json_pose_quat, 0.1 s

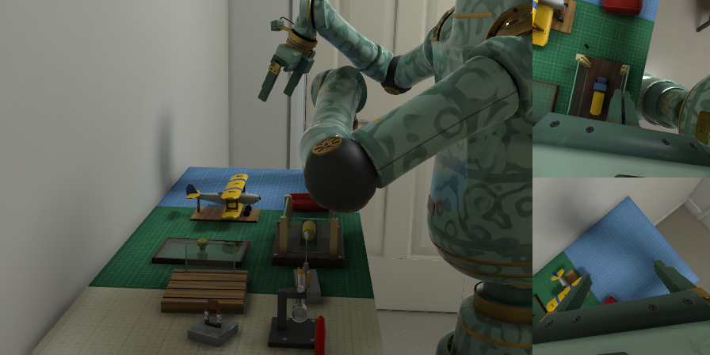R 452 -427 235, 41 -20 -89, -44 -90 -1, 110. L 323 -25 108, -1 -41 -91, -100 1 0, 2. Base. Camera 363 1137 429, 7 -97 -25, -100 -7 1
{"right": {"position": [0.452, -0.427, 0.235], "rotation": [0.050, 0.947, -0.222, 0.229], "gripper": 0.110}, "left": {"position": [0.323, -0.025, 0.108], "rotation": [0.149, 0.688, -0.695, 0.147], "gripper": 0.002}, "base": [0.000, 0.000, 0.000]}

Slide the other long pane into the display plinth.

{"left": {"position": [0.323, -0.025, 0.103], "gripper": 0.000}}
